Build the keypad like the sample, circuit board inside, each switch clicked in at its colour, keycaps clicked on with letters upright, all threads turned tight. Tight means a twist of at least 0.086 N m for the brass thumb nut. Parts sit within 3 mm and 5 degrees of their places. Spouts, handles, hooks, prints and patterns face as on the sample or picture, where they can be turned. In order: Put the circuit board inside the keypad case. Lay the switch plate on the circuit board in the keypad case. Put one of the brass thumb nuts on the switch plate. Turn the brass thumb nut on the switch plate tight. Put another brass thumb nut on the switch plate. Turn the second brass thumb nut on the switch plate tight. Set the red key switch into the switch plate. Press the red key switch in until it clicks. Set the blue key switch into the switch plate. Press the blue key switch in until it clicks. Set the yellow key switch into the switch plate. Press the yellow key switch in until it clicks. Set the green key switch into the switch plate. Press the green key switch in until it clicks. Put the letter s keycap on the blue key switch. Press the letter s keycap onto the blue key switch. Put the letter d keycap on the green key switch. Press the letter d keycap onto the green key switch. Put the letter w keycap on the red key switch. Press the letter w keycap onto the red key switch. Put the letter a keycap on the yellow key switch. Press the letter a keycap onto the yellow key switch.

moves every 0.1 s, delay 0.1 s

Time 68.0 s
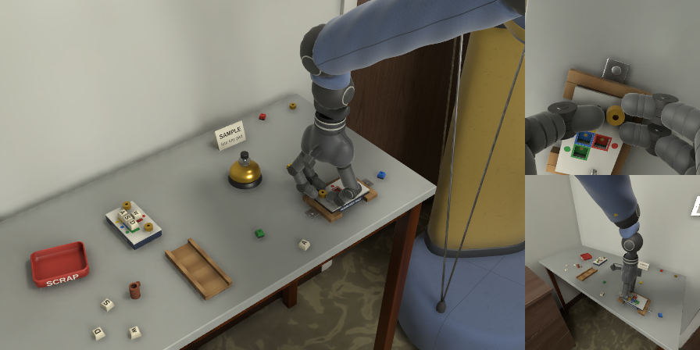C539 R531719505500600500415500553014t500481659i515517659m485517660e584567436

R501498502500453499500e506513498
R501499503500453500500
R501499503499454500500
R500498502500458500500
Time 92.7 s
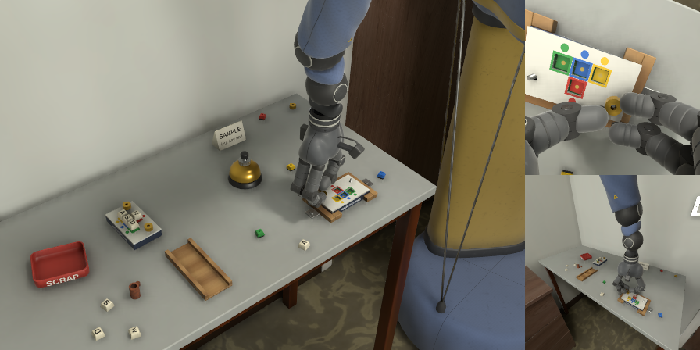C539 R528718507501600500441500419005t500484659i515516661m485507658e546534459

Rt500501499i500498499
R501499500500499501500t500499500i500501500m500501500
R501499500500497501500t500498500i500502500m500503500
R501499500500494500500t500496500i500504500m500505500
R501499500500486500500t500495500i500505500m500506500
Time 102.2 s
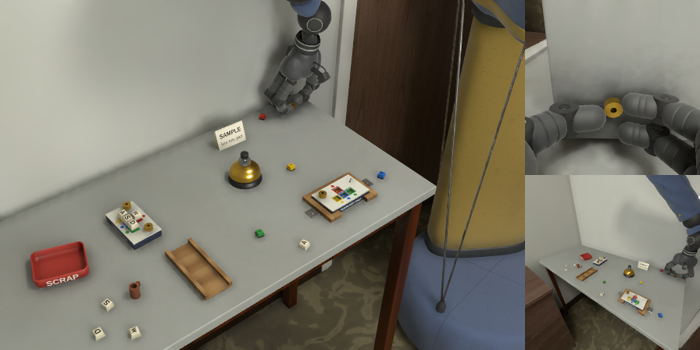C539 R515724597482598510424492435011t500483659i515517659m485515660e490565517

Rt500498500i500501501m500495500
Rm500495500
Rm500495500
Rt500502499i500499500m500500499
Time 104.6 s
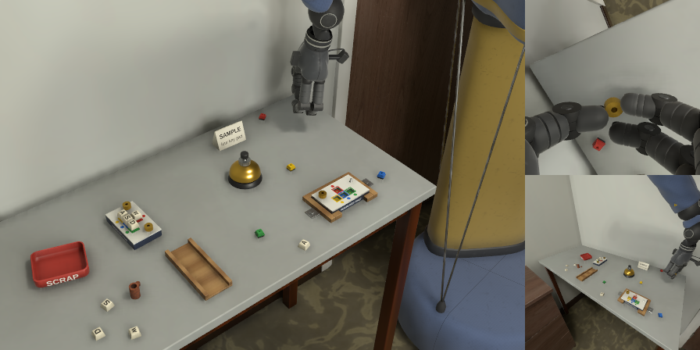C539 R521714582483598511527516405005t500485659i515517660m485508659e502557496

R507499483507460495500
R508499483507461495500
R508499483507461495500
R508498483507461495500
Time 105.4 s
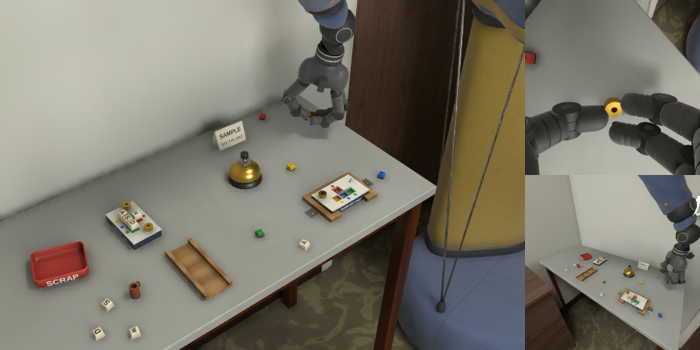C539 R527714567484598512598517494005t500485659i515517660m485508659e517555478

R508499483507461495500e521496480
R507498483507461494500e522495481
R507499484507461494500e523497480
R507499484506461495500
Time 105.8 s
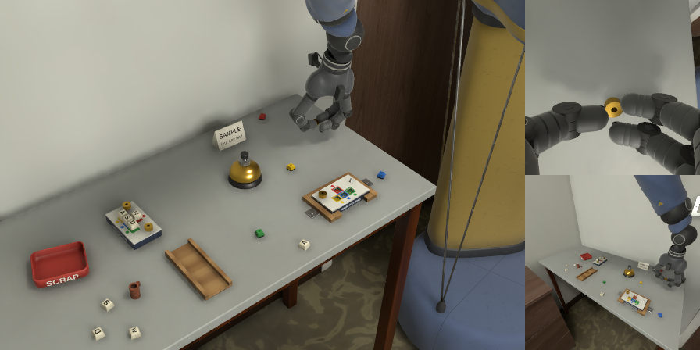C539 R530714559484598513585507552005t500485659i515517660m485508659e526553469

R508499483506461494500
R508499483507461494500
R507499483507460494500e525496482
R508499483506460494500e522496485
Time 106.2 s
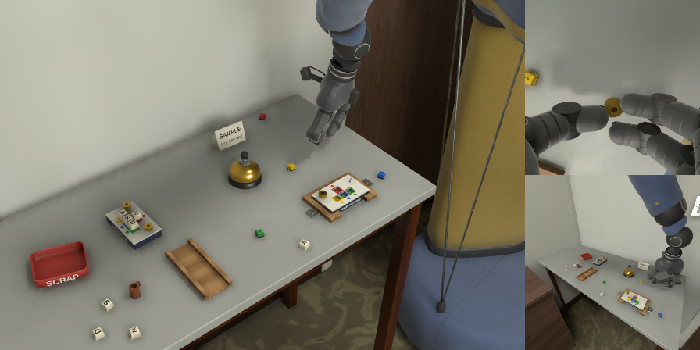C539 R533714551484598514542494591005t500485659i515517660m485508659e537553460

R507499484506461494500e522496486
R507499484506461494500e525497484
R508499483506461494500e525496485
R508498483506460494500e525496486
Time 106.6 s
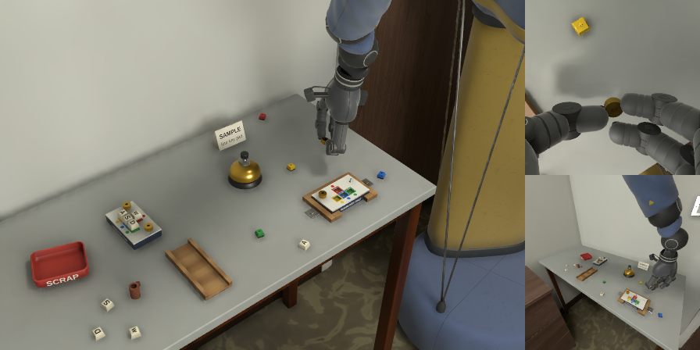C539 R536714544485598514483484597005t500485659i515517660m485508659e547551454

R507498483506461494500e525496487
R507499483506461494500e525497488
R507500483506461494500e524497489
R508499484506460494500e524495489
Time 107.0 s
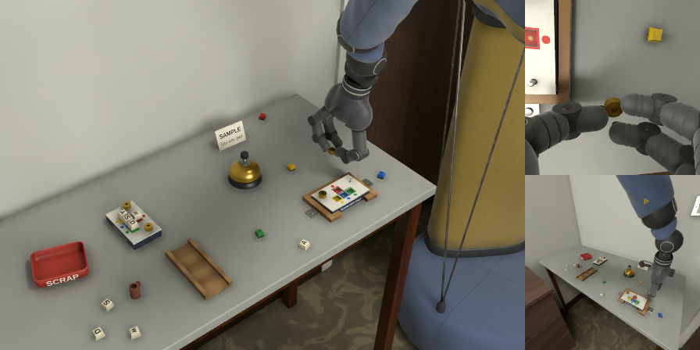C539 R539714536485598514431479569005t500485659i515517660m485508659e558549448

R508498484506461494500e525497490
R507499483506461494500i500495498e524496491
R507499483506461493500e524496491
R507499484506461493500e523497492
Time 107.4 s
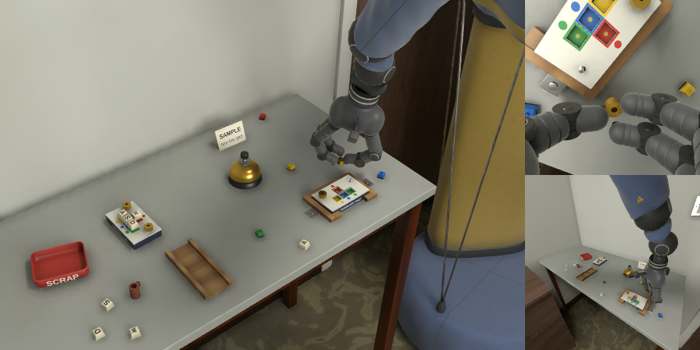C539 R542714528485598515403483517005t500485659i515516660m485508659e569547443

R506499485505464494500e531504488
R506499487504469495500e544516483
R505501491503477497500e543525484
R504504494502486498500e532524488
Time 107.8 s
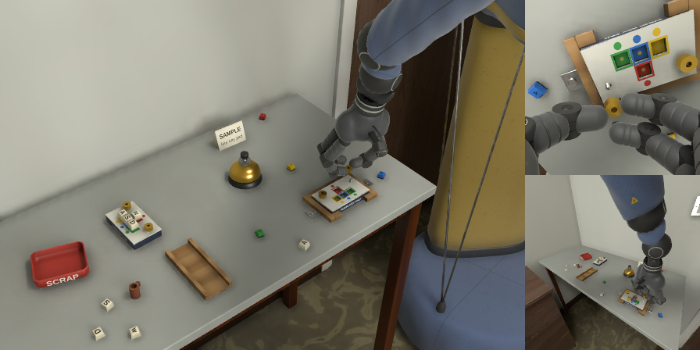C539 R544714522486598515406491467005t500485659i515516660m485508659e584550438

R502505498501492498500t500501500e516517493
Ri500496498m500501500e503508498
hold
hold
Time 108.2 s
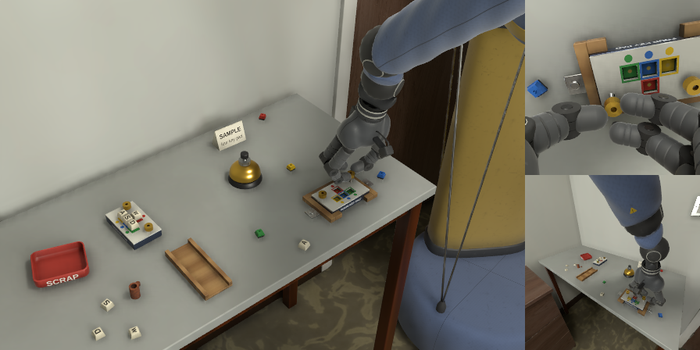C539 R545716520486598515410494457006t500484659i515516660m485508659e593557435

hold
hold
hold
hold
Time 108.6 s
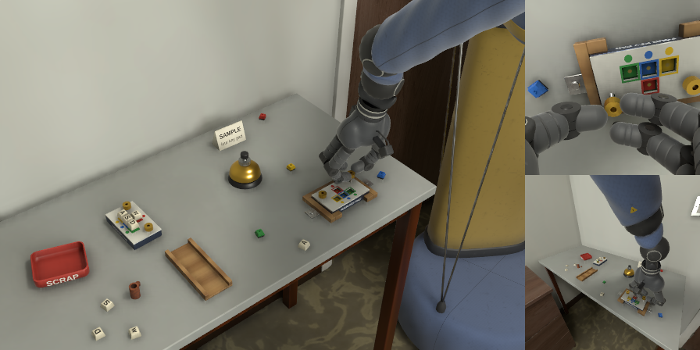C539 R545716520486598515410494457006t500484659i515516660m485509659e593557435

hold
R501499501e508507497
R502500501e514511495
R502503501e514516495
R501505501e514519495
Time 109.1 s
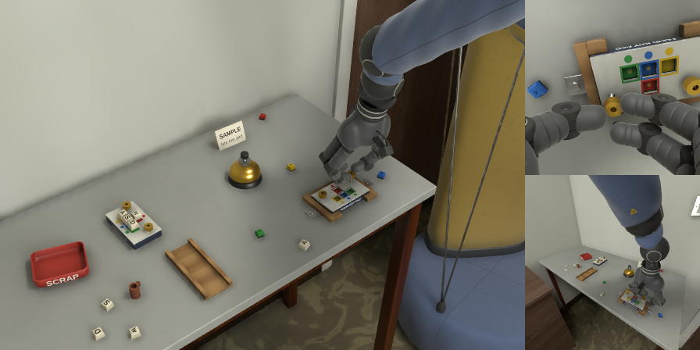C539 R545716520486598515410494457006t500484659i515516660m485509659e596559434

R500505501e512519496
R500503501e511517497
Re508509498
hold
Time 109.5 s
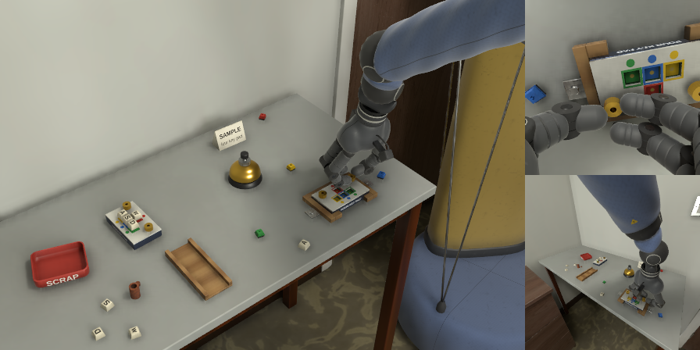C539 R545718520486598515410494457006t500484660i515516659m485509659e602567432

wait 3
Ri500498500
Rt500501500i500499500
Rt500499500i500501500m500501500
Rt500498500i500502500m500503500
Rt500496500i500503500m500504500
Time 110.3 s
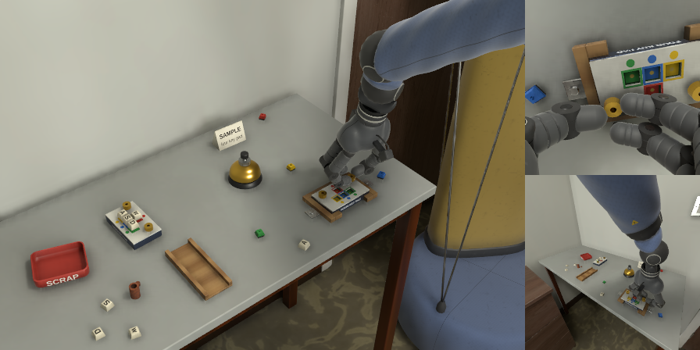C539 R545718520486598515410494457007t500483660i515516660m485509659e602567432

Rt500495500i500505500m500505500
Rt500495500i500505500m500509501
R501499501t500498499i500502500
Rm500506501
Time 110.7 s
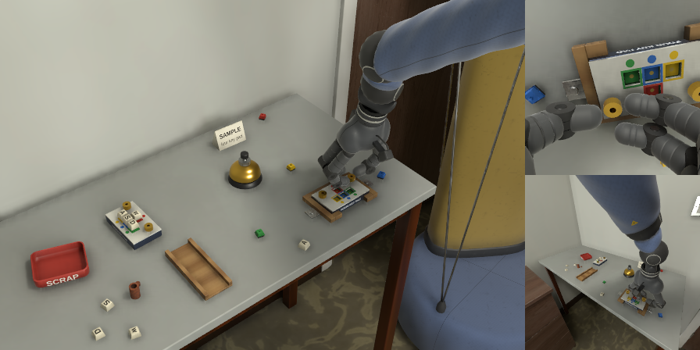C539 R545718520486598515410494457017t500478660i515521660m485514659e602567432

Ri500499500
hold
hold
hold
R502499501498500499500e493503501
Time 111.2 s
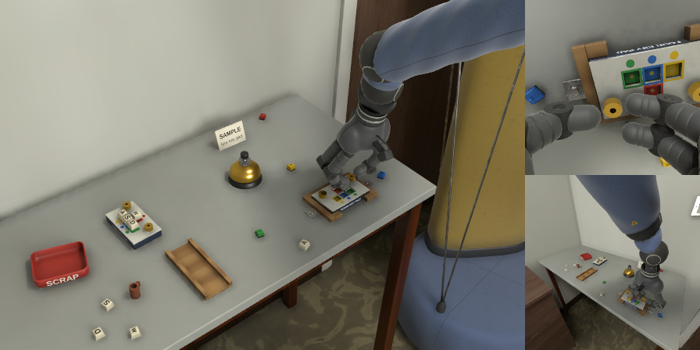C539 R545719520486598515410494457020t500478659i515521660m485520660e602567432

R503499500496500497500e484502502
R503499498493500493500e467502505
R503498497490500491500
R503499498491500492500e448494512
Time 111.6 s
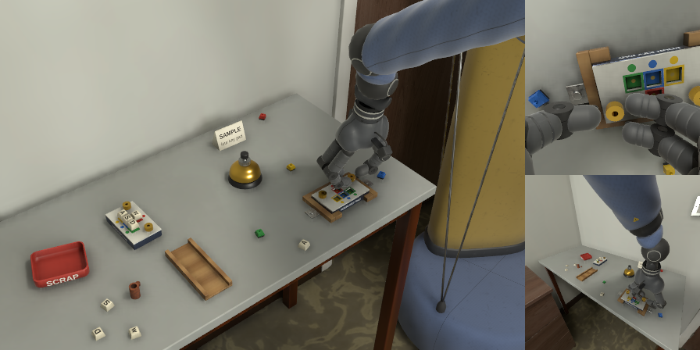C539 R546719519493599508410497457020t500478659i515521660m485520660e595568433

R503499499493500494500
hold
R502498500
hold
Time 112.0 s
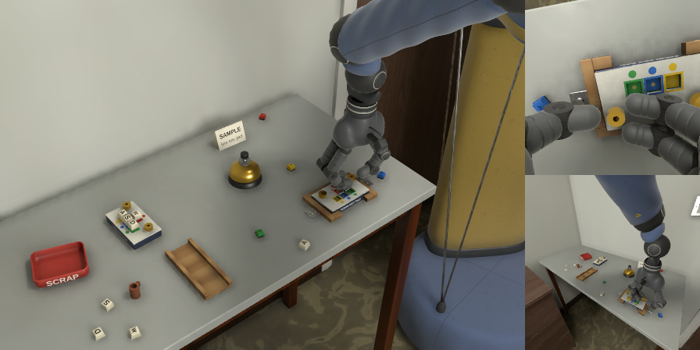C539 R547719518500600500410500457020t500478659i515521660m485520660e579566437

hold
hold
hold
R500499502
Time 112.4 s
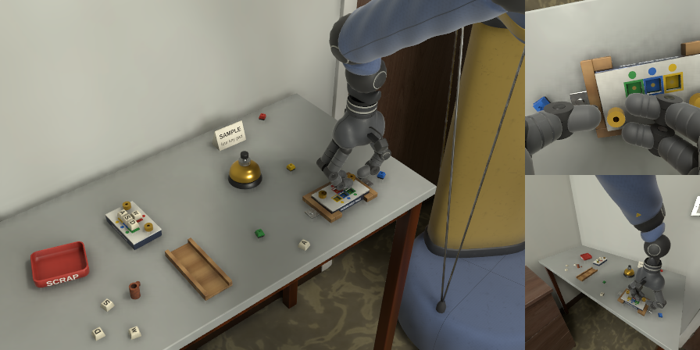C539 R547719518500600500409500458020t500478659i515521660m485520660e579566437

R500500502
hold
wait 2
R501499501
R501500501
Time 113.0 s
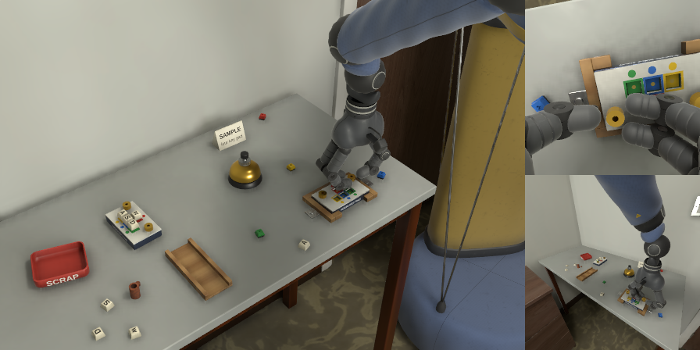C539 R547719518500600500409500458020t500478659i515521660m485520660e578566437

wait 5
R501498501
hold
hold
hold
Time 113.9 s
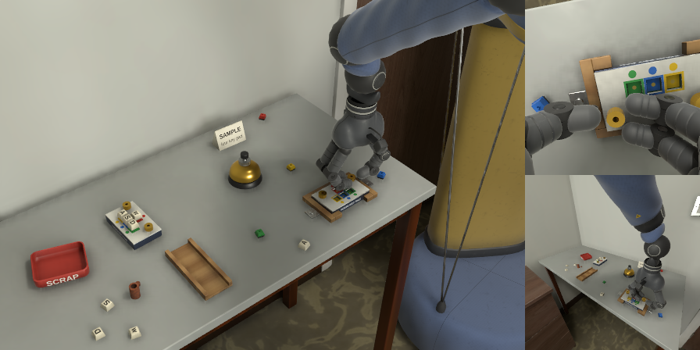C539 R547719518500600500409500458020t500478659i515521660m485520660e578566437

Rt500505500i500495500m500495500
R501499501500501500500
R501499501500503500500t500505500m500495500
R501498501500507500500t500504500i500495500m500495500
R501498500500522500500t500503500i500495500m500495500
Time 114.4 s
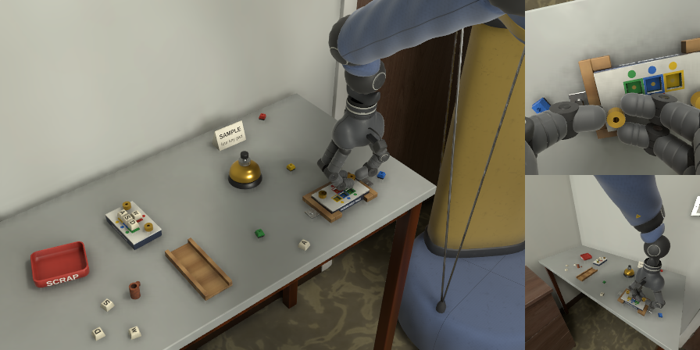C539 R547719518500600500408500460010t500483659i515516660m485515660e578566437

R501499500500539500500t500503500i500495500m500495500
R501499500500547501500t500499499i500495500m500500499e496494502
R501499499500548501500i500495500
R501499499500548500500i500495500
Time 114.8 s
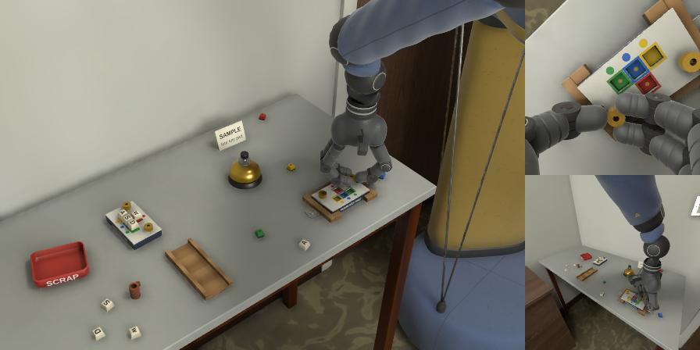C539 R547719518500600500401500516005t500484659i515511660m485512660e577564438

R500498500500548500500t500502499i500500499m500497499
R500498500500548501500t500504499i500500499m500494499e493494504
R501499500500548501500t500506498i500499498m500493498
R501498500500548501500
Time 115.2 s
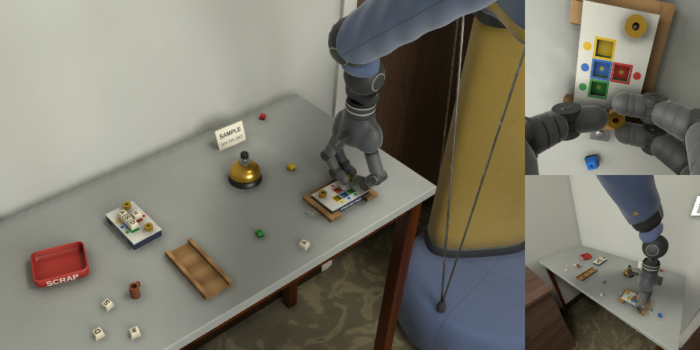C539 R547719517500600500436500577004t500485658i515509659m485513661e575562439

R500498500500548501500i500497498m500494497
R500499500500548500500e491495504
R500498501500548500500
R500498501500548501500i500497499
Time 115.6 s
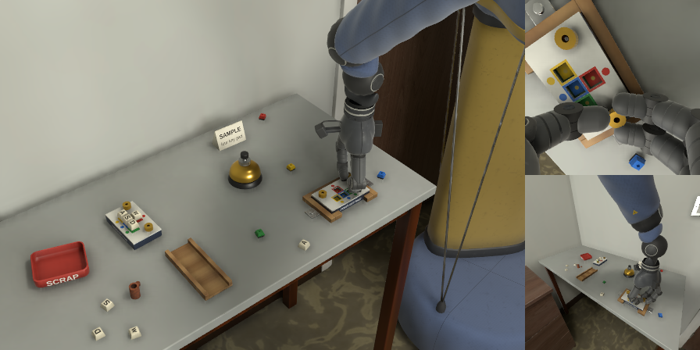C539 R546719517501600500502500600002t500486658i515509659m485513660e572559440

R500498501500548501500e494495503
R500498500500548501500
R500499501500548501500e492494504
R500499501500548501500
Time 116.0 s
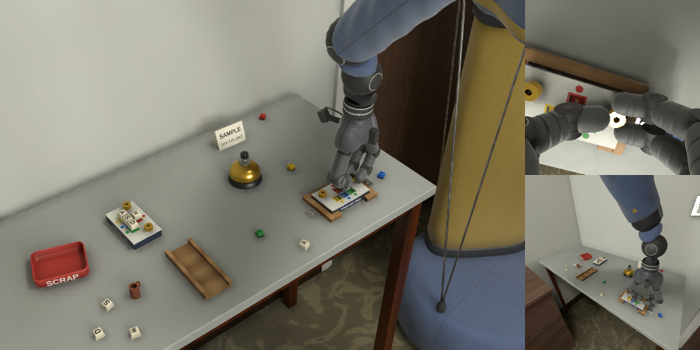C539 R545719518500600500567499574002t500486658i515509659m485512660e569557442

R500498501500548501500
R501498501500548501500e492495505
R501498501499548501500
R501498501499548500500
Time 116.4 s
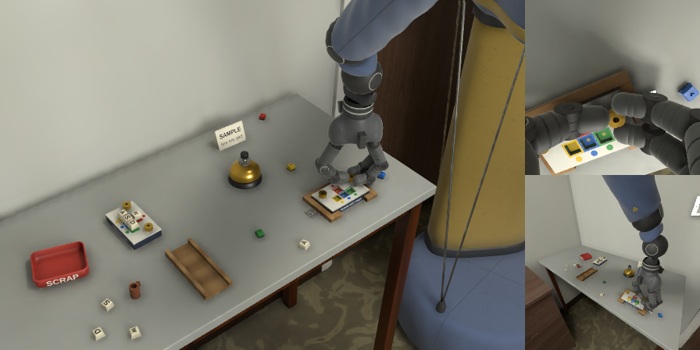C539 R545719518500600500599500511002t500486658i515508659m485512660e565554444

R501499501500548500500
R501499501500548500500e494495503
R501498501500548501500
R501498501500548501500e494494504
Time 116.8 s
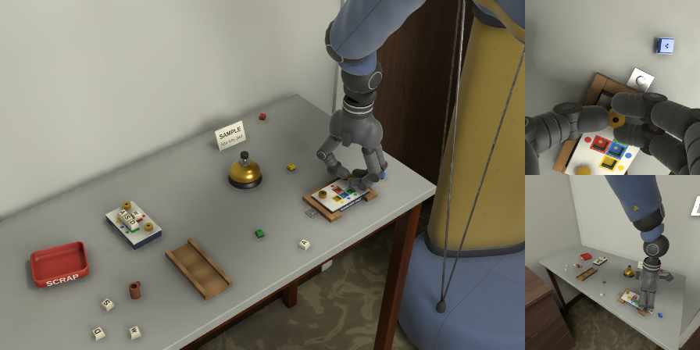C539 R546719519500600500582500443002t500486658i515508659m485512660e561552446

R501498501500548500500
R501498501500548500500
R501499501500548500500
R502499500500548501500e494494504
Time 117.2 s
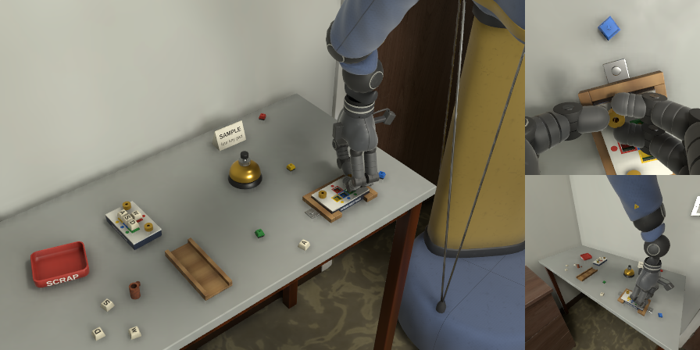C539 R546719519500600500525500403002t500486658i515508659m485512660e558550448

R501498500500548501500
R501498500500546500500
R501498501500540500500
R501498501500531500500
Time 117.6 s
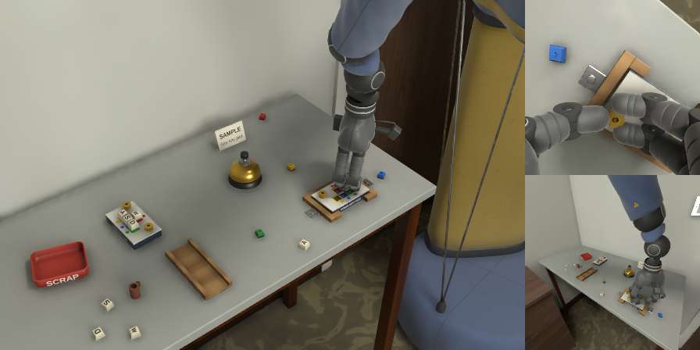C539 R547719519500600500457500410002t500486658i515508659m485512660e556547449

R501498501500517500500
hold
Ri500499500m500495498
Rt500503499i500500501
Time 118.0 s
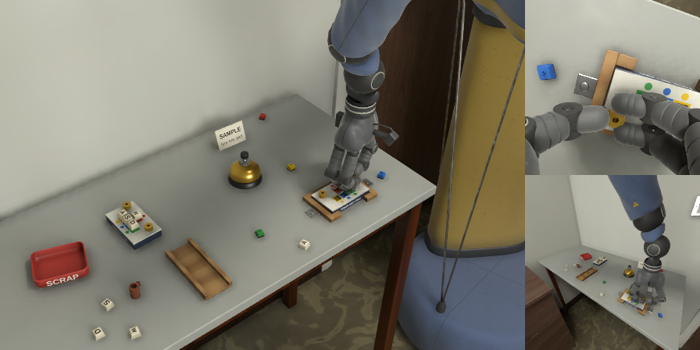C539 R547719519500600500439500421002t500486658i515508659m485512660e555547450

Rt500502499i500499500m500497499
Rt500501499i500500499m500499499
R501499501500499500500t500499500i500501499m500501500
R501499501500497500500t500498499i500502499m500502499
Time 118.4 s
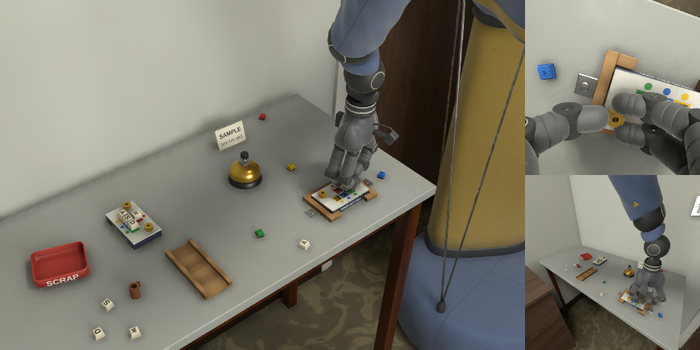C539 R547719519500600500439500421003t500485658i515509660m485513661e555547450

R500498501500490500500t500496500i500504500m500503500
R500498501500474500500t500496500i500504500m500504500
R500499501499459500500t500497500i500504500m500504500e503505497
R500499501499452500500t500499500i500505500
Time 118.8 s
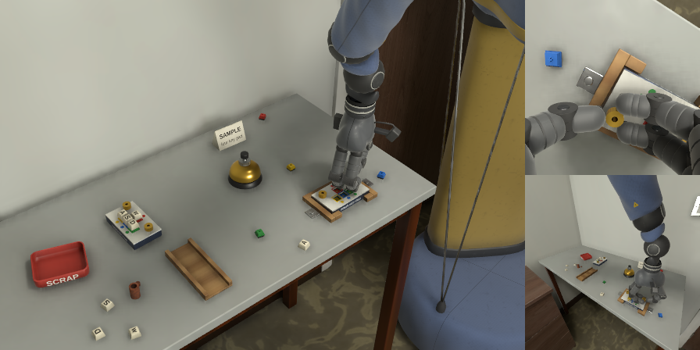C539 R546719519500600500463500407011t500481658i515513660m485516661e556547449

R499499501500451500500t500501500e504505497
R499498501500451500500
R499499501500451500500
R499499501500452500500
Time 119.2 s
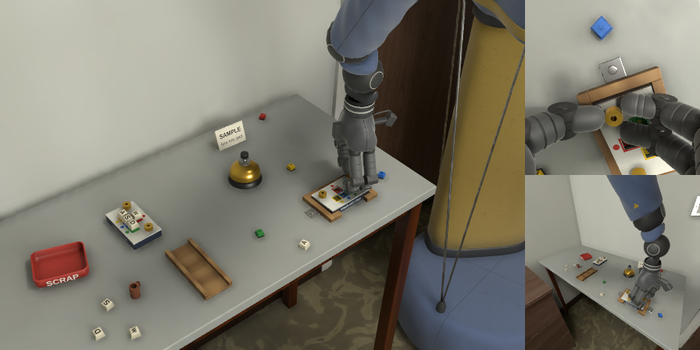C539 R546719519500600500534500406014t500481658i515517660m485518661e558549448

R500499500500452500500e507505495
R500498500500451499500
R500499500500451499500m500499499
R500499499500451500500
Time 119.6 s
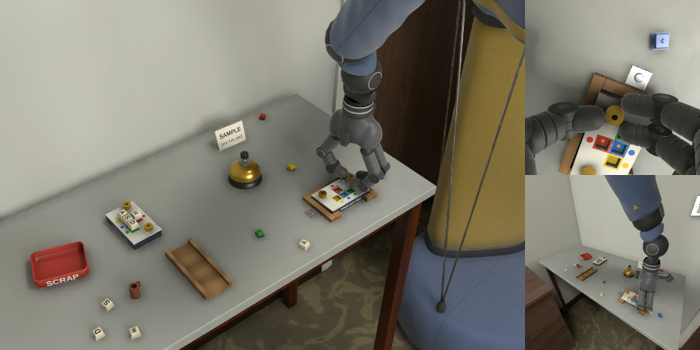C539 R545719518501600500588500453013t500481658i515517660m485518661e561551446

R501499499500451500500e509506495
R501498500500452500500
R501498500500452500500
R501499500500451500500e508507496
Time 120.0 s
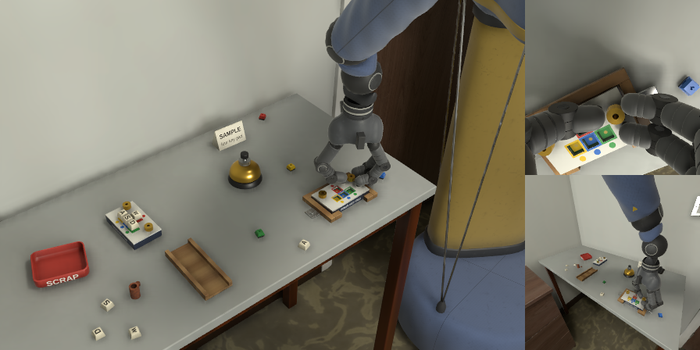C539 R545719518500600500597500523013t500482658i515517660m485517660e565554444

R502499500499451500500
R502499500499452499500
R502499500500452499500
R502499500500451500500e510508495
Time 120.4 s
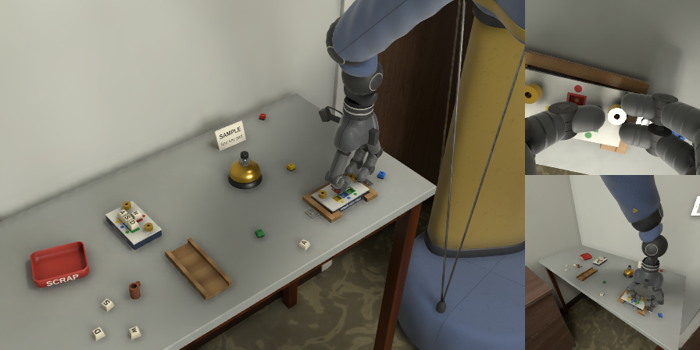C539 R546719517500600500558500582013t500482658i515517660m485517660e568556442

R502498500500451500500
R502498501500451500500e507507497
R502499502500451500500
R502499502500452500500e506506497
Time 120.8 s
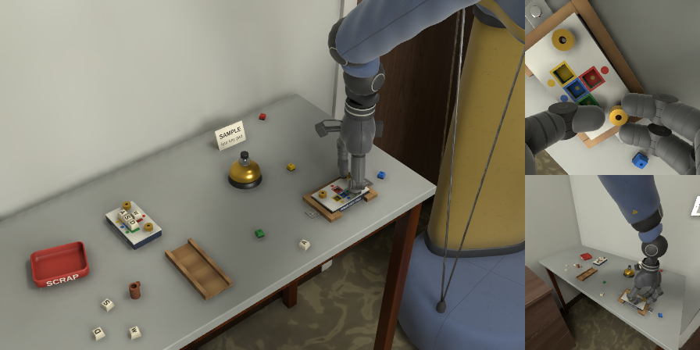C539 R546719517500600500488500599013t500482658i515517660m485517660e573559440

R502499501500452499500
R502499502500451499500
R502499502499451500500
R502498502499451500500e503505498
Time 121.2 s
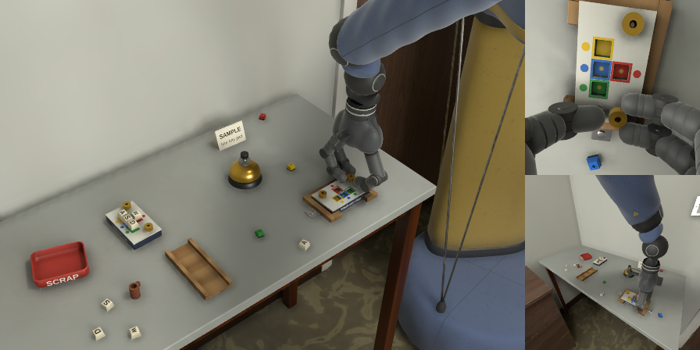C539 R547719517500600501425500566013t500482658i515517660m485517660e576562439

R502498503500451499500
R501499503500452499500
R500499502500453500500
R501499502500456500500e505507498
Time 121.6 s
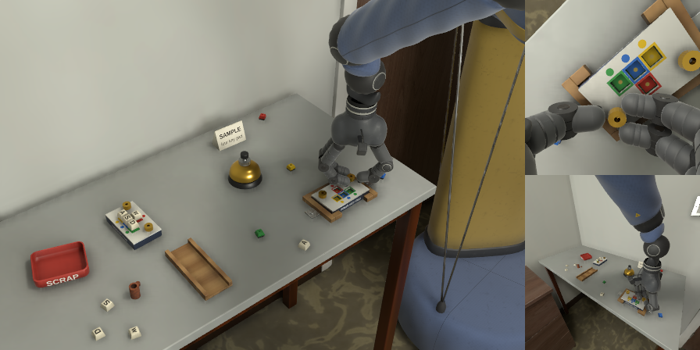C539 R547719518500600500400500500013t500482658i515517660m485517660e578565438

R501499502500461500500
R500499502500470500500
R500498501500485500500
hold
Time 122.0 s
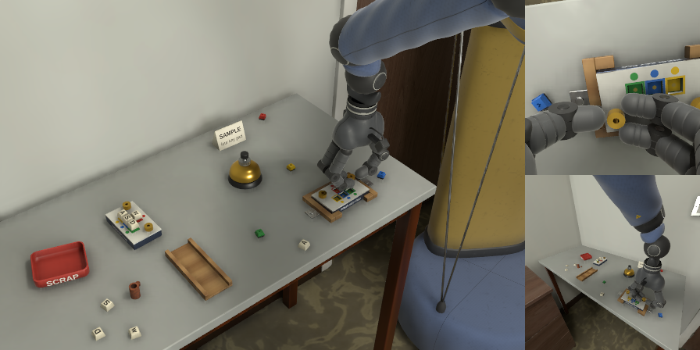C539 R547719518500600500413500451013t500482658i515517660m485517660e580567437

hold
hold
Rt500505500i500496500m500495500
R501499501500501500500
R501499501500503500500i500496500
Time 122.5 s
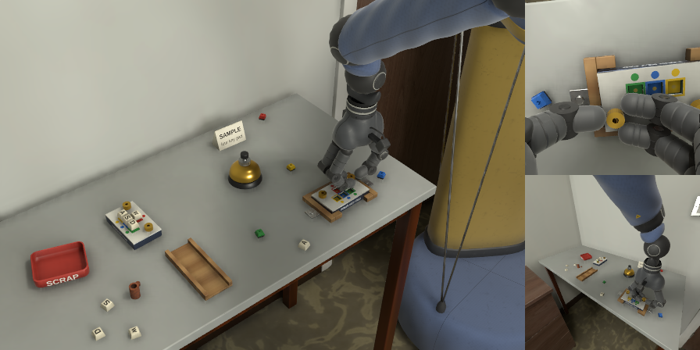C539 R547719518500600500413500451010t500484658i515516660m485516660e580567437

R501499501499507500500t500498500i500496500m500501500
R501499501499523500500i500496501e493495502
R501499500500539500500i500496501
R501499499500547500500i500495500
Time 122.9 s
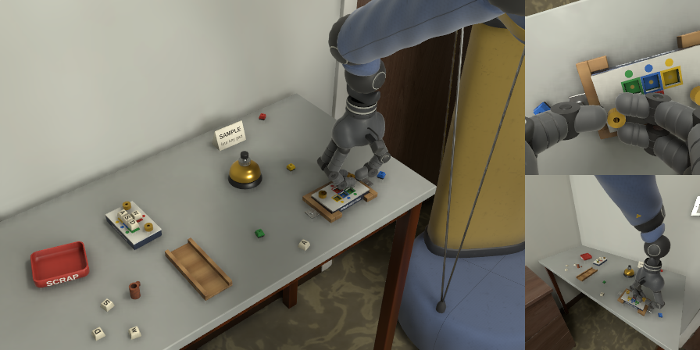C539 R547719518500600500404500473008t500483658i515511660m485516660e578566437

R501499500500548501500t500502499i500500499m500498499e498494501
R501498500500549501500t500504499i500499499m500496499
R501498500500549500500t500506498i500499498m500495498
R500499500500549500500e495494502
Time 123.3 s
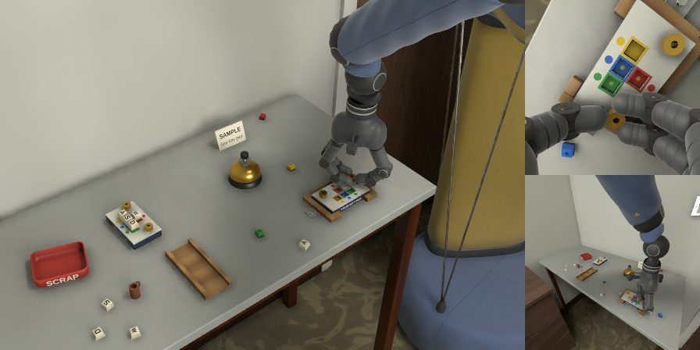C539 R547719518500600500410500544005t500485658i515509660m485515660e577563438

R500499500500549501500i500497498m500496498
R500498500500549501500t500503499
R500498500500548500500i500498500e493493503
R499499501500548500500m500496499
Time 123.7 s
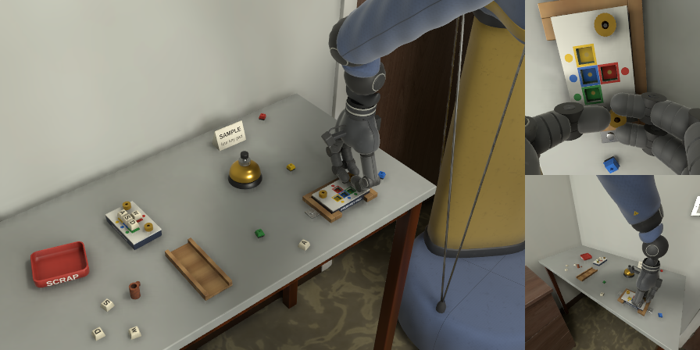C539 R547719517500600500462500592001t500487658i515508659m485514660e575561439

R499499501500549501500t500503499
R500498501500549501500i500498499m500495499e493495504
R500498501500549501500
R500499501500549501500t500504498i500497499m500495498
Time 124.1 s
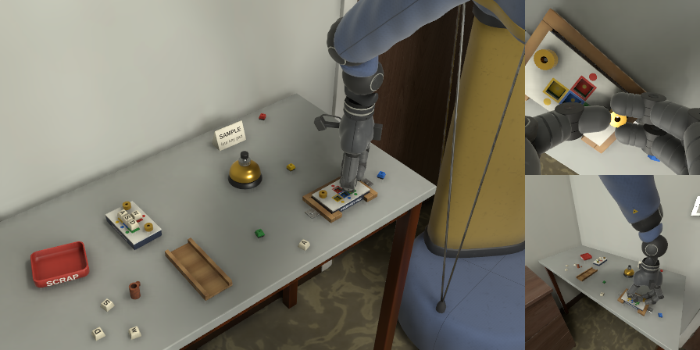C539 R546719517500600500533500594001t500487658i515507659m485513660e571558441

R500499501500549501500e491495505
R500499501500548500500
R500499501500548500500
R501499501500549501500
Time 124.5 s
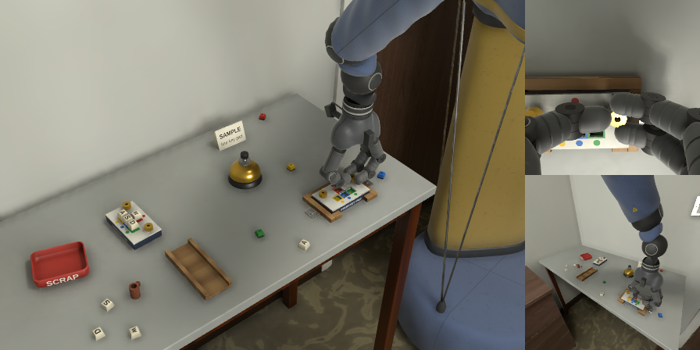C539 R545719518501600500587499549000t500487658i515507659m485513660e567555443

R501499501500549501500e493496504
R501499501500549500500
R501499501500549500500
R501499500500549501500e494496504
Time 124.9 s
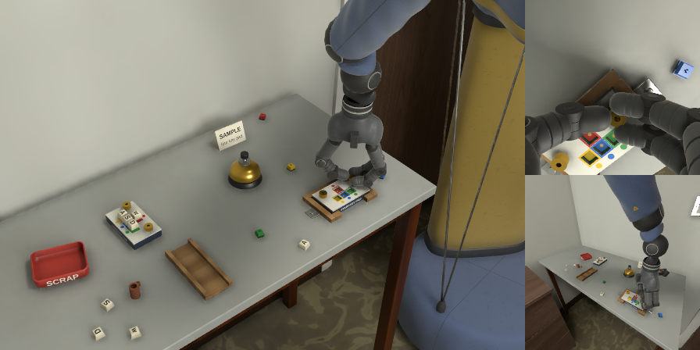C539 R545719519501600500598499478000t500487658i515507659m485513660e563553445

R502498500500549501500
R502498500500549501500
R502499500500549500500e493495504
R502499500500548500500
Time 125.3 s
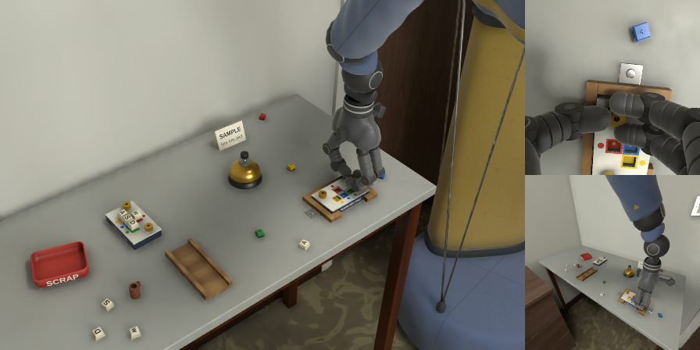C539 R546719519500600500558500419000t500487658i515506659m485513660e561551446

R502499500500548500500
R502499500500549501500e493494505
R502499500500549501500
R501498500500547500500
